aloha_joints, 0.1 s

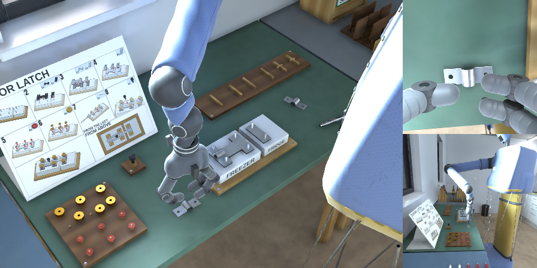R joints 80 11 -118 111 -65 -20 -52, 504 61 49, 0 -1 -100, -48 -87 1, 22, tips 0 -23 159, 15 21 160, -15 22 160. Torso joints 878. Base. Camera 48 766 1111, 36 -61 -71, -86 -52 1
[1.392, 0.190, -2.065, 1.944, -1.140, -0.350, -0.912, 0.14, 0.000, -0.023, 0.159, 0.015, 0.021, 0.160, -0.015, 0.022, 0.160, 0.878, 0.000, 0.000, 0.000]

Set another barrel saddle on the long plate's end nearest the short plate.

[1.382, 0.190, -2.084, 1.931, -1.106, -0.364, -1.046, 0.14, 0.000, -0.023, 0.159, 0.015, 0.021, 0.160, -0.015, 0.022, 0.160, 0.878, 0.000, 0.000, 0.000]
